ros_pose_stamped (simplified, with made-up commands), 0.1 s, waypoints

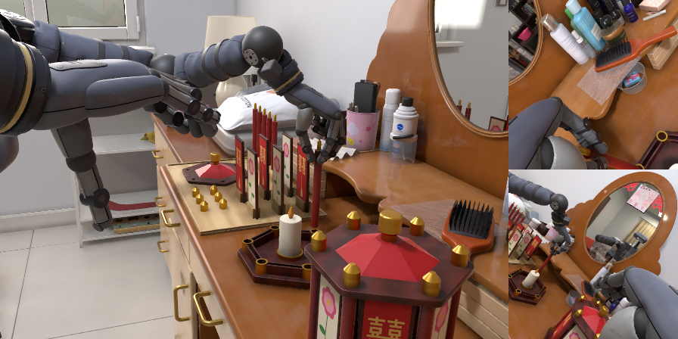R 401 -330 322, 34 37 -86, 58 64 50, 96, tips 15 -12 123, 21 106 124, 4 106 125, -13 107 122, -28 104 102. L 651 112 191, 2 0 -100, -99 14 -2, 5, tips 15 -34 124, 23 -50 125, 6 -58 125, -10 -43 56, -22 -42 51. Base. Camera 464 -749 462, 7 94 -32, 100 -7 1
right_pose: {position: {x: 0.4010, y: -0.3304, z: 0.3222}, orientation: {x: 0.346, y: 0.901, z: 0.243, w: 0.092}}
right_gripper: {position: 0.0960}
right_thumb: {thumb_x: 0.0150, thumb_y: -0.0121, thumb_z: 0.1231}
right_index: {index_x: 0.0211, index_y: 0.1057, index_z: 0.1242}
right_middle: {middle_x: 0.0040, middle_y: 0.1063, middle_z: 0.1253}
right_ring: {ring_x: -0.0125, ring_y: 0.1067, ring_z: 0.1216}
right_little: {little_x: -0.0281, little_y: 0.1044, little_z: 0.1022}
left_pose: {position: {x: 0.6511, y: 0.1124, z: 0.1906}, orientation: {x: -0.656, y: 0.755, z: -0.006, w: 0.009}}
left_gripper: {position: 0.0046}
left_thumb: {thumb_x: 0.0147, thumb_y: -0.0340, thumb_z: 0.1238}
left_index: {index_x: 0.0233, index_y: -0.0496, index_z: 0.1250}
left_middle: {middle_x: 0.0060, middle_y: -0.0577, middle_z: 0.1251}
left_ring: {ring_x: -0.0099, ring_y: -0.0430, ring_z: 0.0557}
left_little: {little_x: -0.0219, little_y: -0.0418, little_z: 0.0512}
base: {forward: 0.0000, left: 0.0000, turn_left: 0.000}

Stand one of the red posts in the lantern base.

right_pose: {position: {x: 0.4016, y: -0.3297, z: 0.3224}, orientation: {x: 0.346, y: 0.901, z: 0.243, w: 0.092}}
right_thumb: {thumb_x: 0.0149, thumb_y: -0.0120, thumb_z: 0.1231}
left_pose: {position: {x: 0.6513, y: 0.1119, z: 0.1904}, orientation: {x: -0.656, y: 0.755, z: -0.006, w: 0.009}}
left_gripper: {position: 0.0000}
left_thumb: {thumb_x: 0.0150, thumb_y: -0.0439, thumb_z: 0.1208}
left_index: {index_x: 0.0223, index_y: -0.0462, index_z: 0.1232}
left_middle: {middle_x: 0.0058, middle_y: -0.0507, middle_z: 0.1221}
left_ring: {ring_x: -0.0100, ring_y: -0.0432, ring_z: 0.0555}
left_little: {little_x: -0.0212, little_y: -0.0409, little_z: 0.0518}
base: {forward: -0.0001, left: 0.0000, turn_left: 0.000}
